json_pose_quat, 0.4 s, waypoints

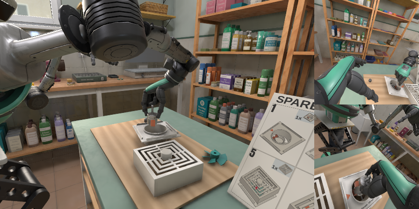R 465 -307 127, -18 -4 -98, -20 98 0, 20, tips 15 22 125, 16 69 125, 6 45 63, -10 43 56, -22 42 51. L 492 6 298, -2 -78 -63, -99 11 -11, 96, tips 15 12 123, 21 -106 124, 4 -106 125, -13 -107 122, -28 -104 102. Camera 18 -710 338, 73 62 -28, 65 -76 1
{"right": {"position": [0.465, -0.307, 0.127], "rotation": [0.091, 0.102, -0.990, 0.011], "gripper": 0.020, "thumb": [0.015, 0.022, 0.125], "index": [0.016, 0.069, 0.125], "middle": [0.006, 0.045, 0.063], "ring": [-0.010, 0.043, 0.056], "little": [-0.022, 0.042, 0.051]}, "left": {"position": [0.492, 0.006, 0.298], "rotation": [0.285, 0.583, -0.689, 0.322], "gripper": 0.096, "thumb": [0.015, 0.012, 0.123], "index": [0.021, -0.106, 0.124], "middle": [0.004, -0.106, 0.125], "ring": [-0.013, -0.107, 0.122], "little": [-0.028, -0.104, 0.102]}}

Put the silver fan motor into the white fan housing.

{"right": {"position": [0.480, -0.309, 0.116], "rotation": [0.090, 0.201, -0.975, 0.019], "gripper": 0.005, "thumb": [0.017, 0.035, 0.121], "index": [0.017, 0.057, 0.122], "little": [-0.021, 0.041, 0.052]}, "left": {"position": [0.491, 0.007, 0.298], "rotation": [0.286, 0.583, -0.689, 0.323]}}
